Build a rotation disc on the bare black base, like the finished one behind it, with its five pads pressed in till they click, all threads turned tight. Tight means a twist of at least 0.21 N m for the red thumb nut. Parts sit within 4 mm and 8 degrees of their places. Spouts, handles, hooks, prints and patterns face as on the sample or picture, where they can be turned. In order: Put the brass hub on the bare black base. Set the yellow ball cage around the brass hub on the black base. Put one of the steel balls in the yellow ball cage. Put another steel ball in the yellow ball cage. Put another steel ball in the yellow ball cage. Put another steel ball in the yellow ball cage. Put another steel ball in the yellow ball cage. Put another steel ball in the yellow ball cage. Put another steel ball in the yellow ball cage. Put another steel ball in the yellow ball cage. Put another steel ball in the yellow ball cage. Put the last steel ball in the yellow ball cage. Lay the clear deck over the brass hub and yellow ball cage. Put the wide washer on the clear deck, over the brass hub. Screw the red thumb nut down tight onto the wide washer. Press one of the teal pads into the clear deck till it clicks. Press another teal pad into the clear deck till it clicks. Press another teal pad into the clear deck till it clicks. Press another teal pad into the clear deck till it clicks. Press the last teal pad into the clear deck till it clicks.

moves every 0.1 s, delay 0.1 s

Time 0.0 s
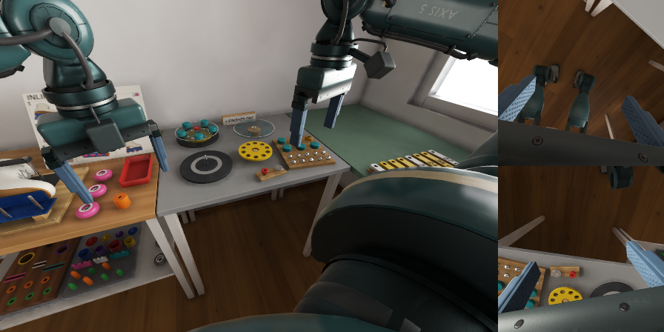C538 R534549334501600499423500436110e600511304 L448557308499600500576501565110e406512247 E459538

hold
B503498498
B510495492
B520489484
B529483476
B538478469
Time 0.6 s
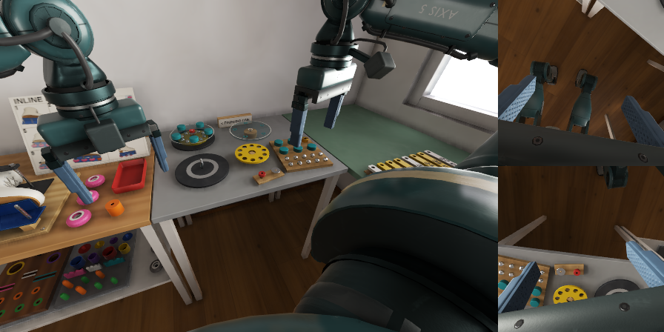C538 R534548334501600500423500436110e600511304 L448557308499600500576500565110e406512245 E459538

B545474463
B551470458
B554467455
B556466454
B557466453
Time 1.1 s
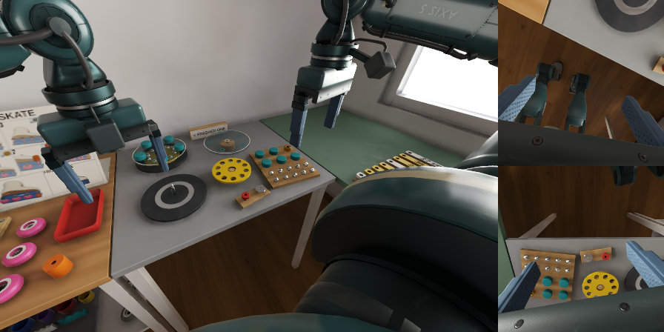C538 R534549334501600499423500436110e600511304 L448557308499600500576501565110e406512247 E459538

B554468455
B551470457
B547472461
B541476466
B533480472
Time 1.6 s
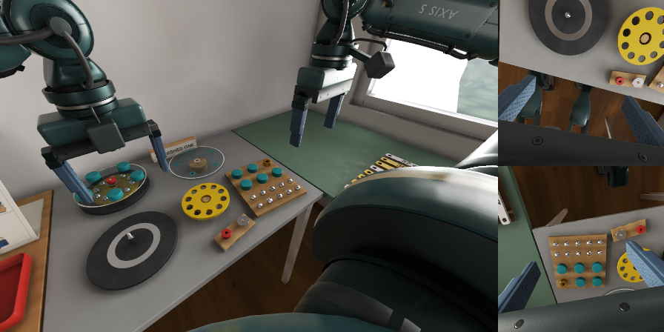C538 R534549334501600499423500436110e600511302 L448557308499600500576501565110e406512243 E459538

B525486479
B515492488
hold
hold
hold
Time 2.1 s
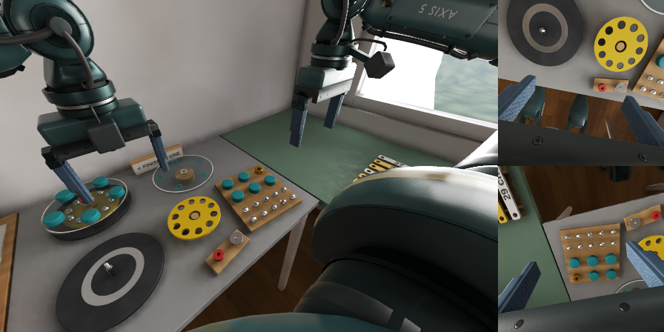C538 R534549334501600499423500436110e600511304 L448557308499600500576501565110e406512247 E459538

hold
hold
hold
hold
R500500501
R502502506500503501500
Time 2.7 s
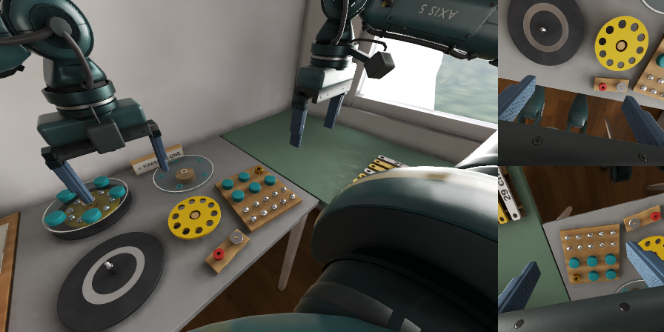C538 R534549334501600499423500436110e600511304 L448557308499600500576501565110e406512247 E459538

R504505513500507503500e504514505
R505508521500511506500e505525510
R506513528499514507500e504531513
R505519533498516506500e501536517
R503525536498518505500e497539520
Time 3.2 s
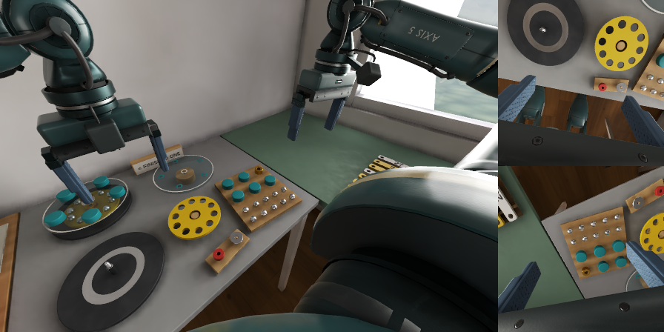C538 R537553345492600499413492451110e602521308 L448557308499600500576501565110e406512247 E459538

R498531539497519504500e492543524
R491535539496518502500e483541528
R484536536496517499500e476539530
R478535533497515497500e471532529 Le500499499
R474531529499513495500e467524528
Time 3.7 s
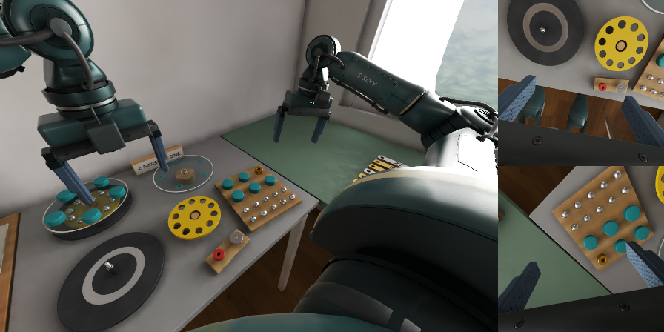C538 R532571365487599495403486483110e595543321 L448557308499600500576501565110e406512247 E459538

R471524526501511493500e465518526
R472520521502508493500e467511522
R478513515503506494500e473507516
R483508511503505495500e480503511
R489504507502503497500e487499507
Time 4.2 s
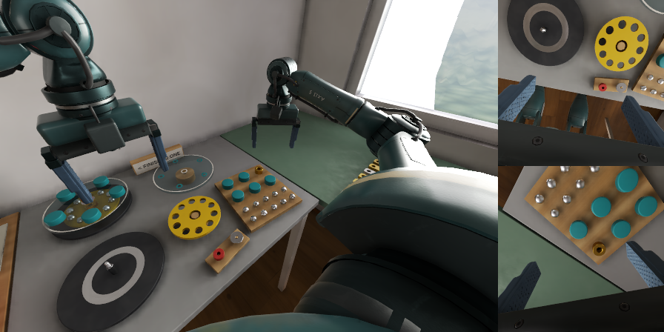C538 R520581376497600498400497498110e578551334 L448557308499600500576501565110e406512247 E459538

R495501503
hold
hold
hold
R498511506500503499460 L496505490
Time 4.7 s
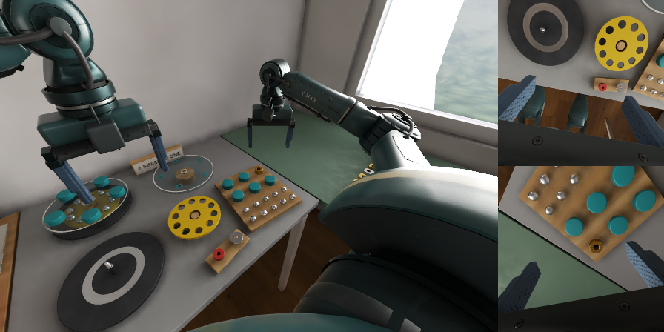C538 R517582378500600500400500501110e575551336 L448557308499600500576501565110e406512247 E459538

R495523513500506499460 L492509479
R491534520500509500460 L486514468
R490541524501511500460 L484517460
R491542523501511500460 L483519456
R492540520501510500464 L482520455
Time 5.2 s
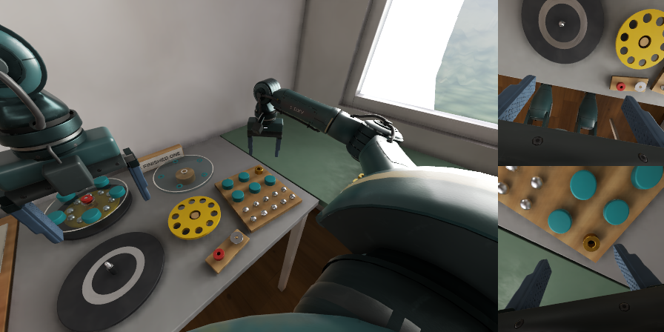C538 R513597387500600500401500515076e569555338 L442564293499600501576500565110e395514237 E459538

R495532514501506500500 L482520455
R498524507501503500500 L482519455
R500513502 L482519455e480510457
R500504500500500500500 L482520455499500499500e483511455
L483518458
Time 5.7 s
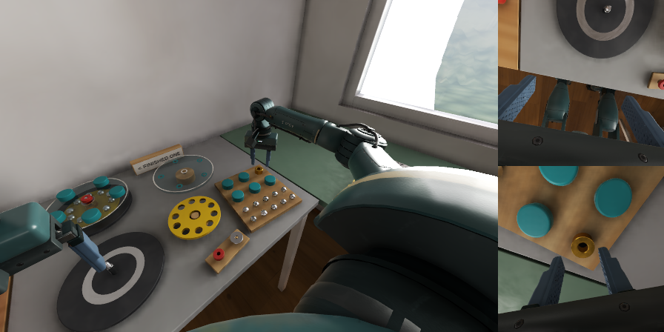C538 R511610392500600500403500524044e564561339 L432575269499600501576500565110e381520216 E459538

L485517461
L488513470
L492509480
L496504490
hold
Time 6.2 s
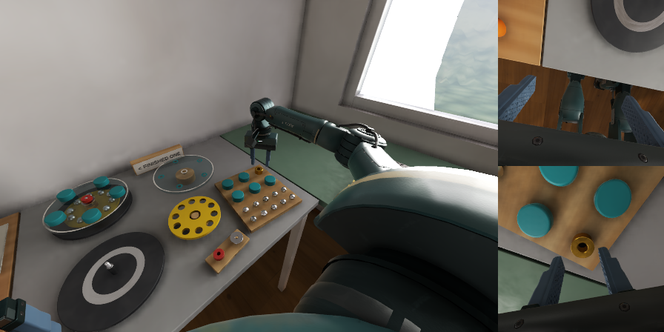C538 R511610392500600500403500523044e564561339 L425582252500600500576500565110e376527196 E459538

L500500500
hold
R500501500
R498506497
R496511495
R496515496
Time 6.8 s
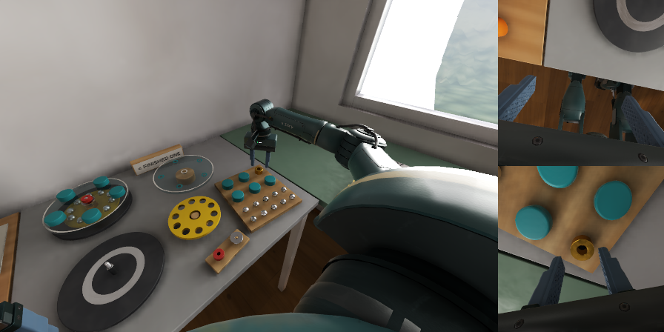C538 R511611391500600500403500523044e564561339 L425582252500600500576500565110e376527195 E459538

R498516498
R500512500
R501507500
hold
R500501500
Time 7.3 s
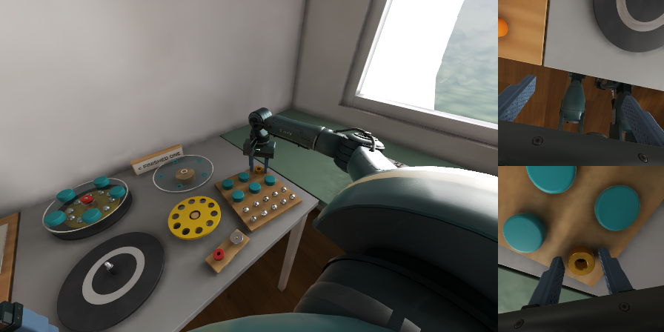C538 R510618390500600500403500523044e564563338 L425582252500600500576500565110e376527195 E459538

R500500500500500500480
hold
hold
hold
hold
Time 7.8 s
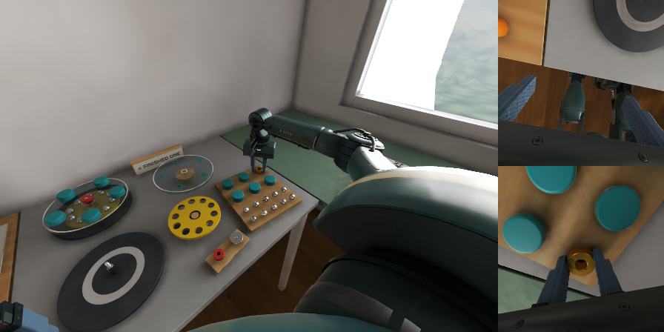C538 R510618390500600500403500523030e564563338 L425582252500600500576500565110e376527195 E459538

R500500500500500500493
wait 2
R500489500
R499477500
R497470498500501500500
R494470494500503500500
R485476485500507500500
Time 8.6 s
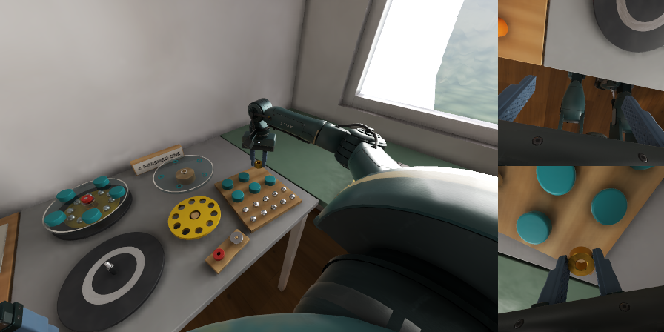C538 R509610390500600500403500524030e564561339 L425582252500600500576500565110e376527195 E459538

R475485475500512500500
R466494467500515500500
R462498463500517501500
R462500462499517501500
R463500462499518501500
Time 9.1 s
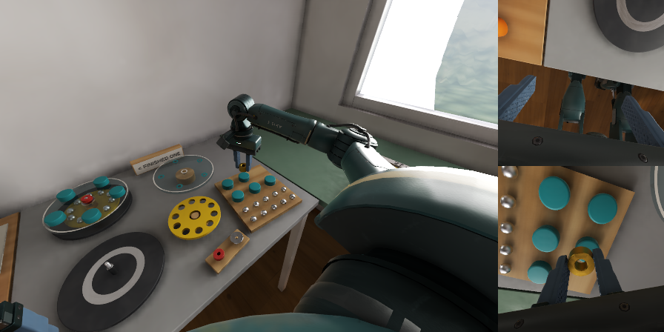C538 R493603374500600501412500548030e560561340 L425582252500600500576500565110e376527195 E459538

R463501462499518500500
R462500462500518500500
R462499462500517501500e472502503
R462499462500518501500e471498503
R462500463499518501500e469496502
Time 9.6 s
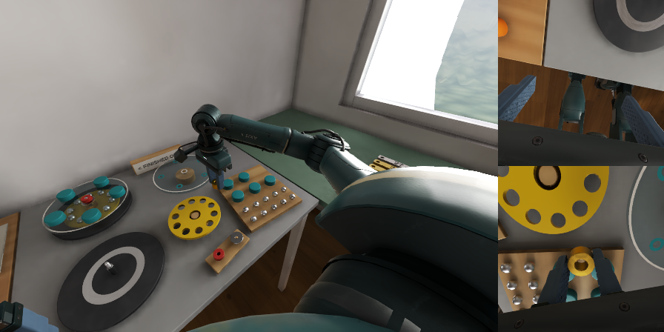C538 R475603356501600500430500571030e547565341 L425582252500600500576500565110e376527195 E459538

R462500462499518501500e466498500
R463500462500517500500e465496499
R463500462500518500500e462495497
R462499462500518500500e461497494
R463499462500518501500e460502490
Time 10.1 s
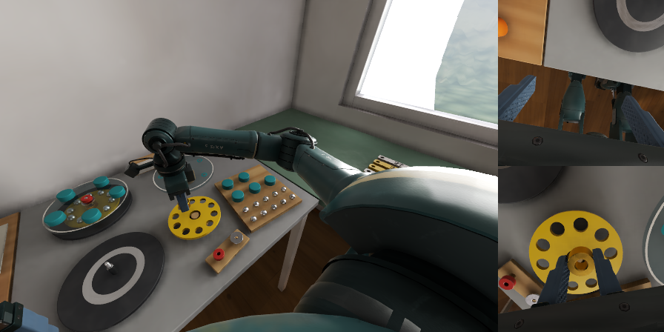C538 R453603334501600500460500592030e528563341 L425582252500600500576500565110e376527195 E459538

R463500462500518501500e460499488
R463500463499517501500e460493487
R462499462499517500500
R464500463500517500500
R464500464500517501500
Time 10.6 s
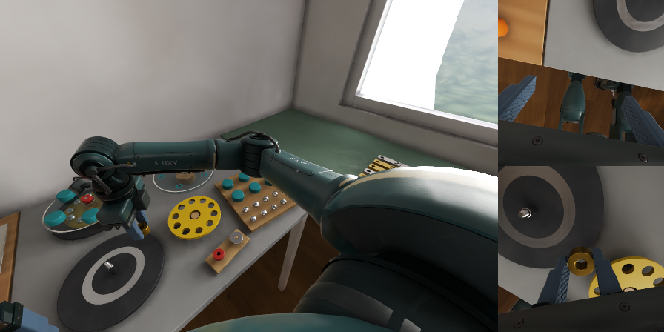C538 R432603313501600500492500600030e505561334 L425582252500600500576500565110e376527195 E459538

R468501468500516501500
R477504476500511500500
R485506485500507500500
R493505493
hold
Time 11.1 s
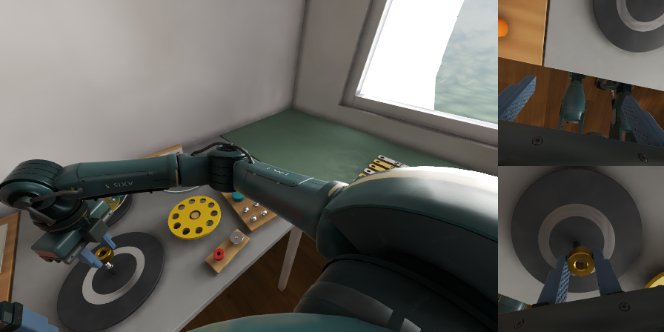C538 R419605300501600500513500599030e490562324 L425582252500600500576500565110e376527195 E459538

hold
hold
R502504497
R503508495
R503511496
R501512498
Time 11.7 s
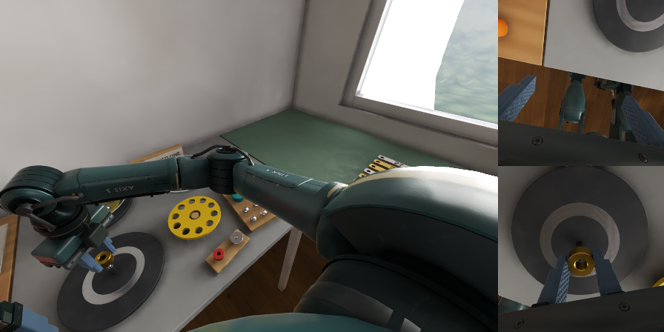C538 R419607299500600500513500599030e490563323 L425582252500600500576500565110e376527195 E459538

R500511500
R500507500
R500503500
R500501500
hold
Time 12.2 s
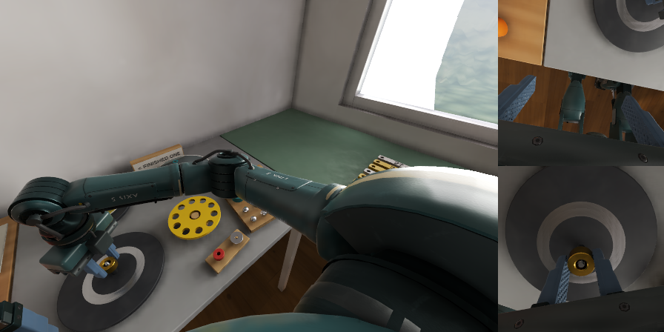C538 R420612298500600500513500599030e490565323 L425582252500600500576500565110e376527195 E459538

hold
R500505500
R500511500
R501513500
R501511500
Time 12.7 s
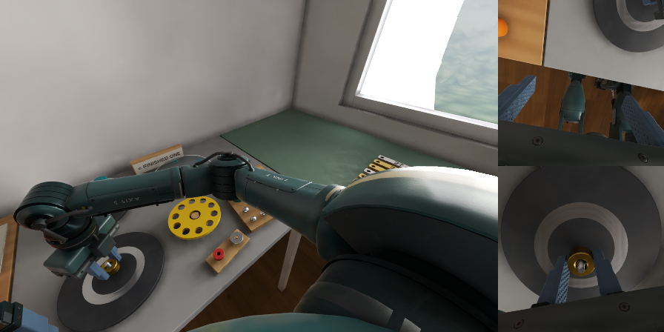C538 R420614298500600500513500599030e490566322 L425582252500600500576500565110e376527195 E459538

R501508501
R501506501500500500514
hold
R500501500
hold
